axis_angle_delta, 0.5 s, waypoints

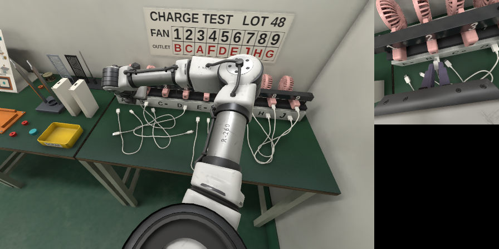R 819 176 878, 60 -11 -79, -18 -98 0, 11. Base. Camera 248 -3 1344, 66 -2 -75, -4 -100 0

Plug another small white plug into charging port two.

position: 0.8 -0.2 -0.1; rotation: 0.27 0.09 0.96 0.1; gripper: 0.0
